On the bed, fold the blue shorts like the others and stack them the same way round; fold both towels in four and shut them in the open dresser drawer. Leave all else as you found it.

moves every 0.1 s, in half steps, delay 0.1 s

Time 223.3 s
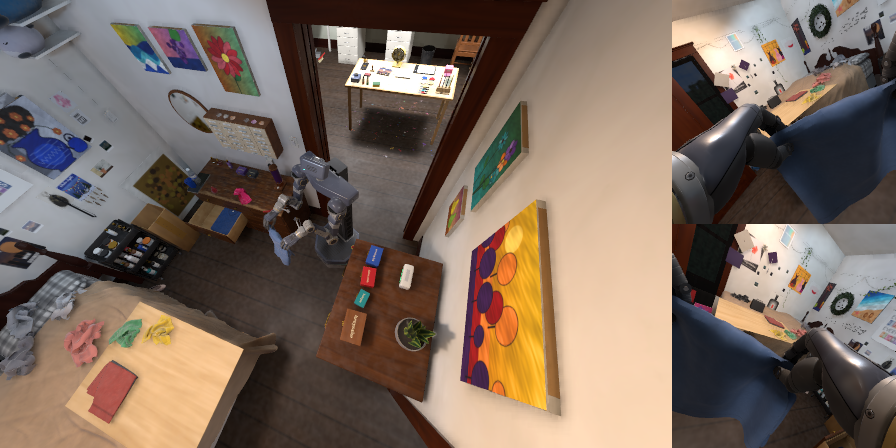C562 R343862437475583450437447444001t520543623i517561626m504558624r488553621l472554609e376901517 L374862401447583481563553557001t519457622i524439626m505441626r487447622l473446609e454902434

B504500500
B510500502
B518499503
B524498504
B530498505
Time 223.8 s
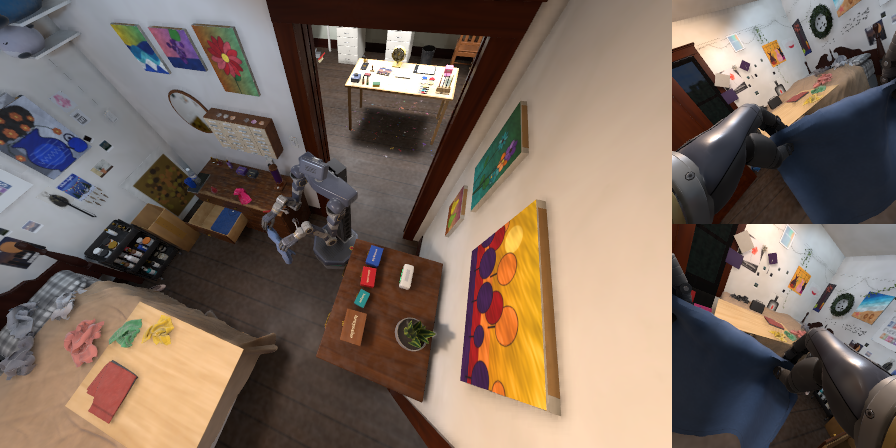C562 R339862432475583450437447443001t520543623i517561626m504558624r488553621l472554609e370901512 L370862397447583481563553557001t519457622i524439626m505441626r487447622l473446609e449902430

B537498506
B542498506
B546497507
B549497508
B553497509
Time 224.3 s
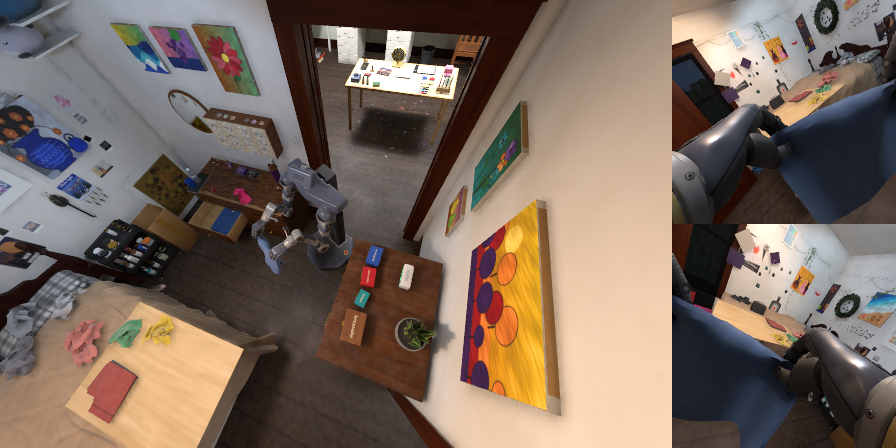C562 R322862414477583449439447442001t520543623i517561626m504558624r488553621l472554609e352901495 L354862380448583479561553559001t519457622i524439626m505441626r487447622l473446609e432902415

B556497509
B558497509
B559497509
B560497509
B559496509
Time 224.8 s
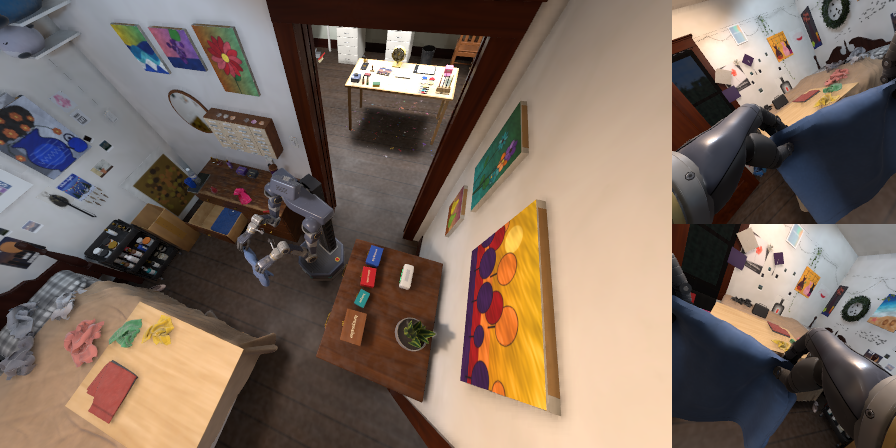C562 R300862389478583448441447440001t520543623i517561626m504558624r488553621l472554609e327901471 L334862356449583478559553561001t519457622i524439626m505441626r487447622l473446609e411902394

B558496509
B556497509
B553498509
B549497508
B545497507
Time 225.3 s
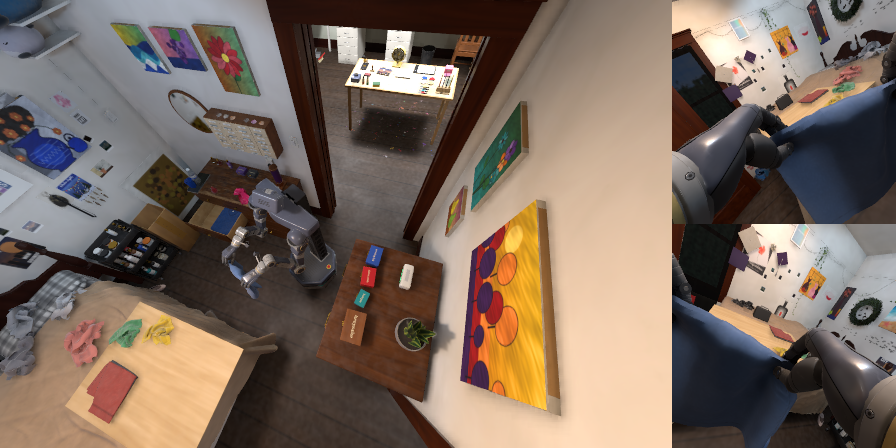C562 R282862367480583448443447438001t520543623i517561626m504558624r488553621l472554609e308901452 L316862335450583476557553563001t519457622i524439626m505441626r487447622l473446609e394902377

B541498506
B536498506
B529498505
B523499504
B517499502
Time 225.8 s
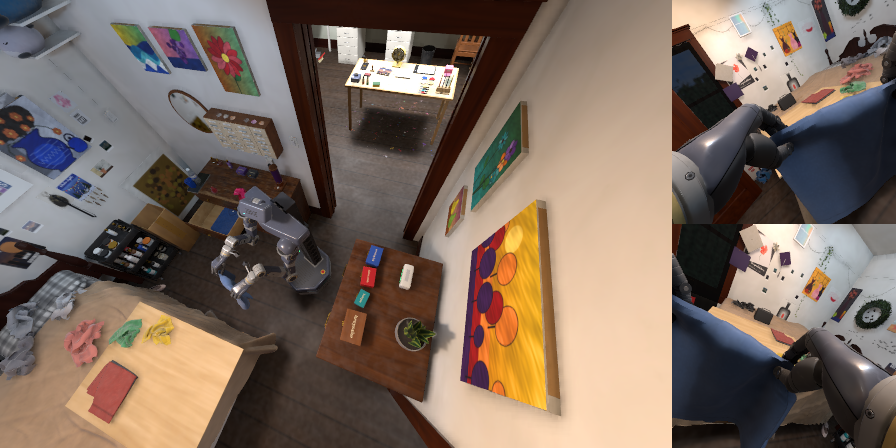C562 R268862350481583447444447436001t520543623i517561626m504558624r488553621l472554609e291901434 L304862318450583475556553564001t519457622i524439626m505441626r487447622l473446609e379902361

B510499501
B504499501
B504496503
B509490506
B517484510
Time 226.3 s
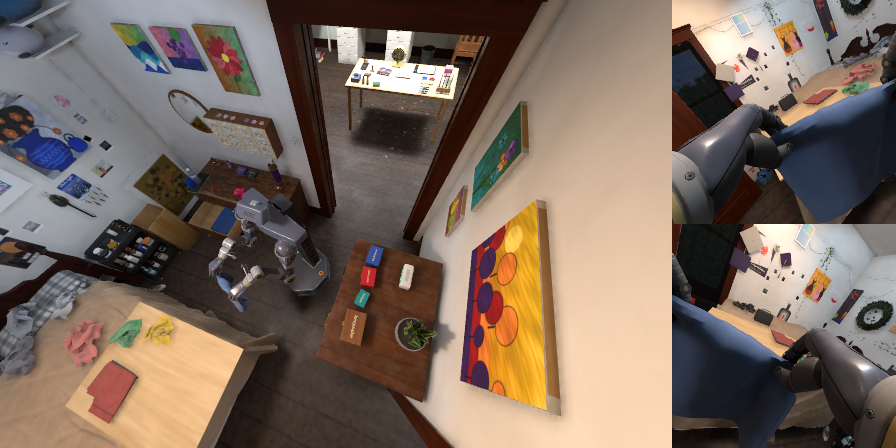C562 R267861348481583447445447436001t520543623i517561626m504558624r488553621l472554609e288901431 L302862317450583474555553564001t519457622i524439626m505441626r487447622l473446609e376902359

B524478515
B529472518
B534466521
B539462524
B542459527
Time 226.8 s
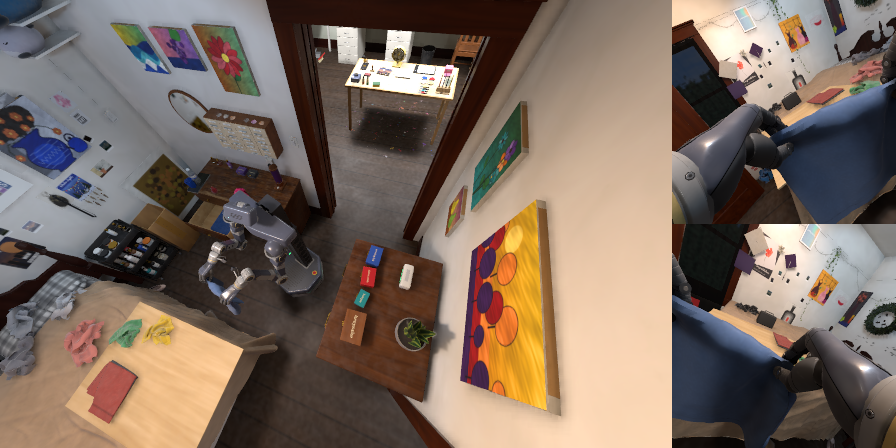C562 R248862337486583446450447432001t520543623i517561626m504558624r488553621l472554609e263901423 L286862309452583471550553568001t519457622i524439626m505441626r487447622l473446609e357902357

B545457529
B547455530
B549454530
B549453530
B548454530
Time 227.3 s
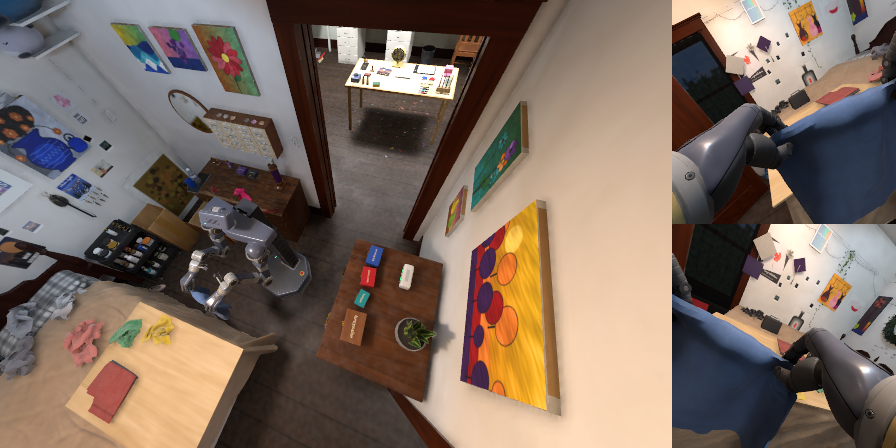C562 R225862322491583445457447427001t520543623i517561626m504558624r488553621l472554609e235901410 L266862298456583466543553573001t519457622i524439626m505441626r487447622l473446609e334902353

B547455530
B544458528
B541461525
B536465523
B531469520
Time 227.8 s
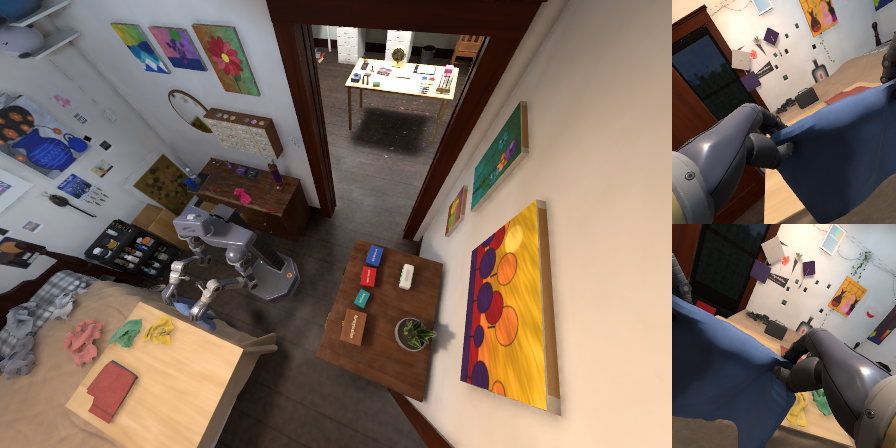C562 R201862302498583444466447423001t520543623i516561626m504558624r488553621l472554609e198901388 L245862282460583461534553578001t518457622i524439626m505441626r487447622l473446609e304902345

B526475516
B520481513
B514487509
B507492505
hold
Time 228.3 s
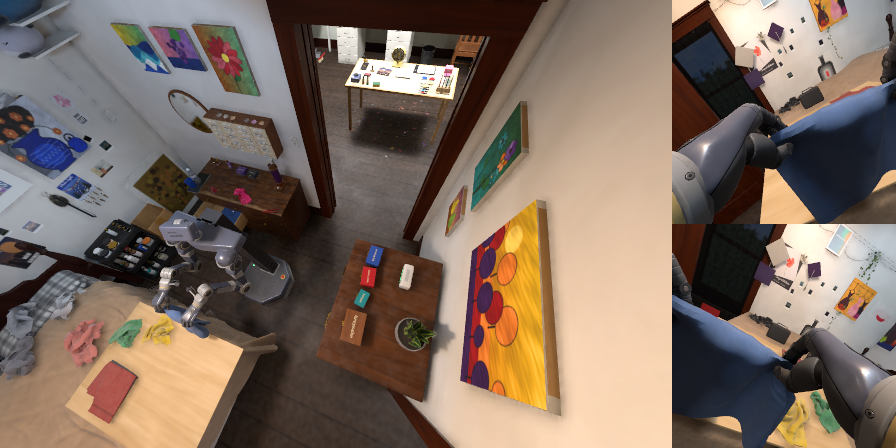C562 R193862293501583444469447421001t520543623i516561626m504558624r488553621l472554609e187901380 L237862276462583459531553579001t518457622i524439626m505441626r487447622l473446609e294902341

hold
hold
hold
hold
hold
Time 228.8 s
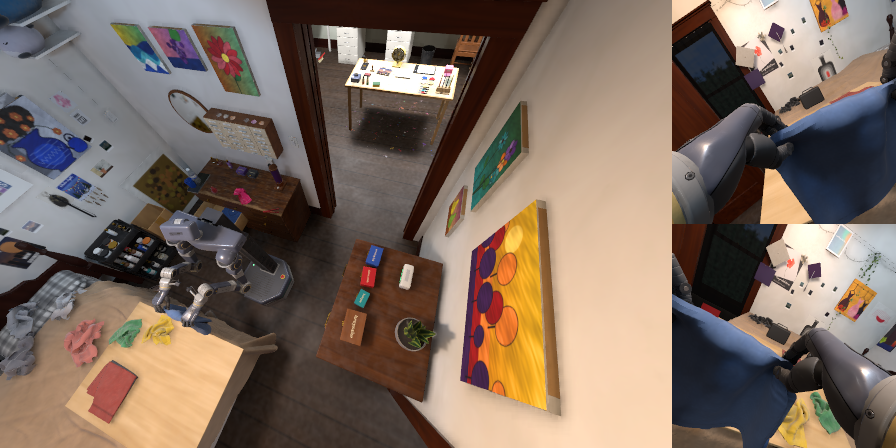C562 R194862294500583444469447421001t520543623i516561626m504558624r488553621l472554609e187901380 L238862276462583459531553579001t518457622i524439626m505441626r487447622l473446609e294902341

hold
hold
hold
hold
hold
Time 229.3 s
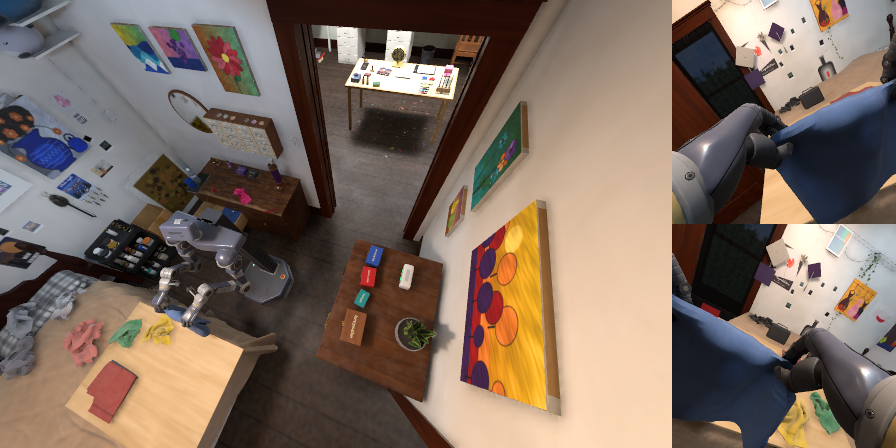C562 R194862294500583444469447421001t520543623i516561626m504558624r488553621l472554609e187901380 L238862276462583459531553579001t518457622i524439626m505441626r487447622l473446609e294902341

hold
hold
hold
hold
hold
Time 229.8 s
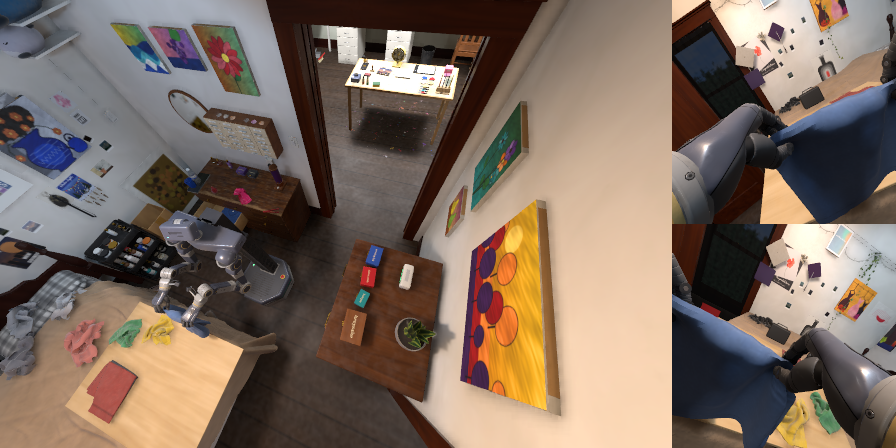C562 R194862294500583444469447421001t520543623i516561626m504558624r488553621l472554609e187901380 L238862276462583459531553579001t518457622i524439626m505441626r487447622l473446609e294902341

hold
hold
hold
hold
hold
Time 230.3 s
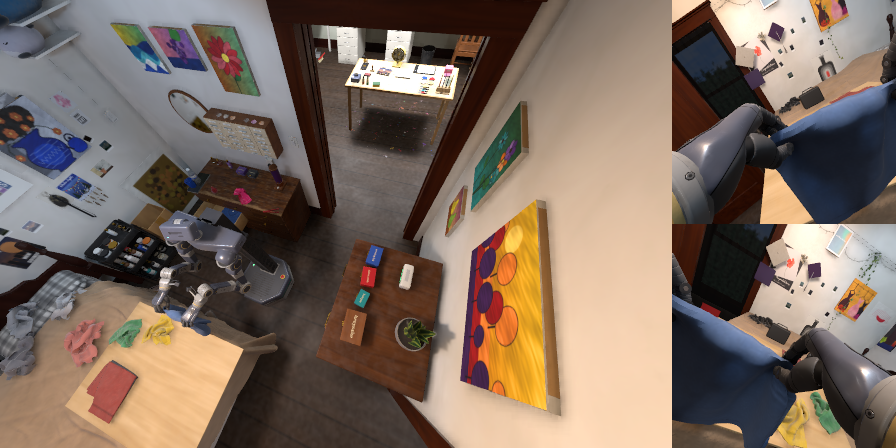C562 R194862294500583444469447421001t520543623i516561626m504558624r488553621l472554609e187901380 L238862276462583459531553579001t518457622i524439626m505441626r487447622l473446609e294902341

hold
hold
hold
hold
hold
